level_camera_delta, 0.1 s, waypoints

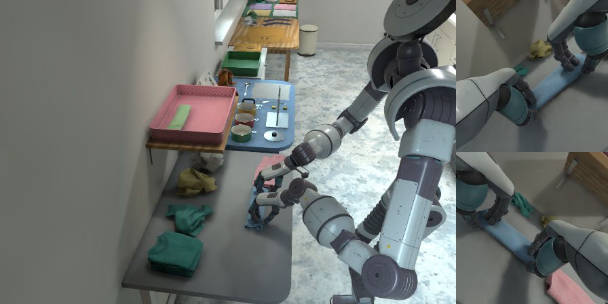R 158 1117 1341, -17 98 4, -99 -17 1, 14, tips 21 41 153, 30 76 155, 6 75 154. L 130 1121 1182, -17 98 3, 92 17 -34, 14, tips 22 -41 153, 30 -75 155, 6 -76 154. Base. Camera 1892, -1 56 83, 100 1 0

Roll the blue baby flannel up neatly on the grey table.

R500510500500499500501t500500500i500499500 L500509500499499500501t500499500i500499499m500499499 B500500500
